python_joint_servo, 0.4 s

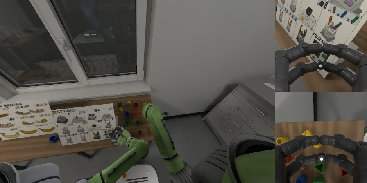R joints -20 -38 63 95 108 134 -40, 427 -172 164, 32 -28 -90, -95 -7 -32, 0, tips 18 -8 130, 18 5 130, -18 13 130, -18 -13 130. L joints -59 -52 79 55 70 134 -34, 363 139 121, 55 71 -44, 79 -61 0, 0, tips 19 8 130, 18 -5 130, -18 -13 130, -18 13 130. Torso joints 713. Base. Camera 110 -7 800, 69 -7 -73, -10 -100 0
right.servo_j([-0.345, -0.668, 1.103, 1.661, 1.880, 2.338, -0.699])
right.gripper.move(0.000)
right.move_thumb(0.018, -0.008, 0.130)
right.move_index(0.018, 0.005, 0.130)
right.move_middle(-0.018, 0.013, 0.130)
right.move_ring(-0.018, -0.013, 0.130)
left.servo_j([-1.026, -0.900, 1.387, 0.966, 1.215, 2.337, -0.595])
left.gripper.move(0.000)
left.move_thumb(0.019, 0.008, 0.130)
left.move_index(0.018, -0.005, 0.130)
left.move_middle(-0.018, -0.013, 0.130)
left.move_ring(-0.018, 0.013, 0.130)
torso.move(0.713)
base.move(0.000, 0.000, 0.000)

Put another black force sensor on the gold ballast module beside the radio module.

right.servo_j([-0.468, -0.779, 1.024, 1.850, 1.853, 2.273, -0.521])
right.move_thumb(0.018, -0.006, 0.129)
right.move_index(0.018, 0.002, 0.128)
right.move_middle(-0.018, 0.010, 0.129)
right.move_ring(-0.018, -0.010, 0.129)
left.servo_j([-1.026, -0.901, 1.387, 0.968, 1.216, 2.336, -0.594])
left.move_thumb(0.019, 0.006, 0.129)
left.move_index(0.018, -0.003, 0.128)
left.move_middle(-0.018, -0.010, 0.129)
left.move_ring(-0.018, 0.010, 0.129)
